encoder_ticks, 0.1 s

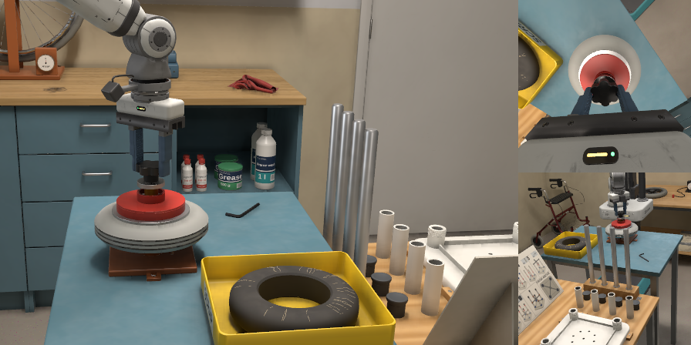R joints -26 26 97 0 57 -25, 547 236 172, 0 0 -100, -77 63 0, 46. Torso joints 489. Base. Camera 511 -932 534, 18 94 -30, 98 -18 4
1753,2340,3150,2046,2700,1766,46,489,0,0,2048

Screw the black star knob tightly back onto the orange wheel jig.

1755,2337,3156,2050,2694,2096,34,489,0,0,2048
